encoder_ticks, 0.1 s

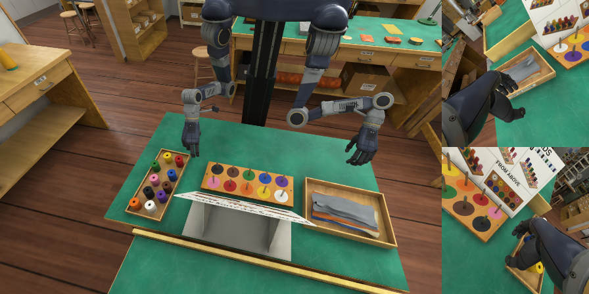R joints 38 -7 -21 116 14 -76 -27, 405 -233 108, 0 0 -100, 98 18 0, 50, tips 15 14 124, 24 79 125, 6 80 125, -10 40 67, -21 39 60. L joints 2 25 74 109 15 -111 -67, 328 422 152, 0 -12 -99, -100 0 0, 47, tips 15 -16 124, 21 -78 125, 4 -78 125, -13 -78 122, -28 -80 109. Torso joints 674. Base. Camera 956 4 836, -62 -14 -77, -22 98 0
2481,1964,1808,3369,2212,1181,1736,50,15,14,124,24,79,125,6,80,125,-10,40,67,-21,39,60,2071,2331,2895,3286,2215,782,1281,47,15,-16,124,21,-78,125,4,-78,125,-13,-78,122,-28,-80,109,674,0,0,2048

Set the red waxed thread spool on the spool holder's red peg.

2480,1962,1807,3372,2210,1182,1737,50,15,14,125,24,79,125,6,80,125,-10,40,67,-21,39,60,2076,2332,2894,3283,2215,781,1279,46,15,-16,124,21,-78,125,4,-78,125,-13,-78,122,-27,-80,109,674,17,-38,2048
